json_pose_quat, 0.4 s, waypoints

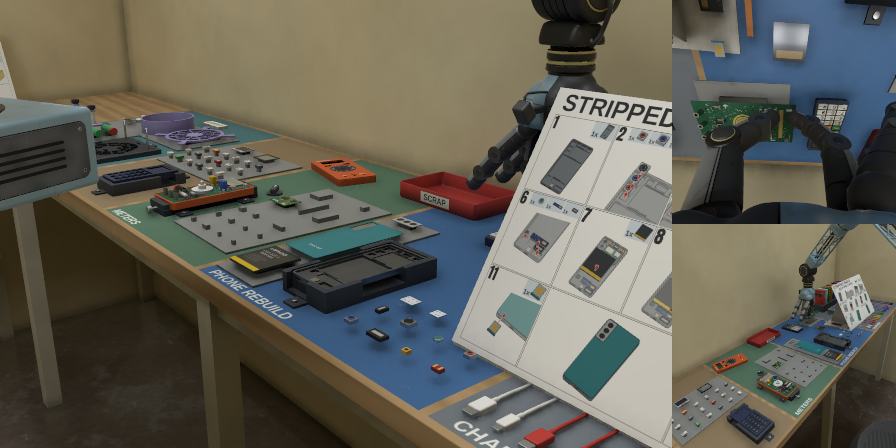R 638 -460 88, 0 0 -100, 34 94 0, 8, tips 0 -18 176, 30 126 155, 0 14 179, -30 126 156. Camera -325 -747 390, 79 53 -32, 55 -83 -2
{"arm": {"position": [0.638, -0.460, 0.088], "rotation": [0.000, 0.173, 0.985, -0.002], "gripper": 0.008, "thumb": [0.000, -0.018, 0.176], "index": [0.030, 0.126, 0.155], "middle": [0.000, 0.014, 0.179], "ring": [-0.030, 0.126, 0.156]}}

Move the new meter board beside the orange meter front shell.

{"arm": {"position": [0.713, -0.311, 0.093], "rotation": [0.000, 0.203, 0.979, -0.002], "gripper": 0.000, "thumb": [0.000, 0.018, 0.155], "index": [0.030, 0.127, 0.155], "middle": [0.000, -0.037, 0.142]}}
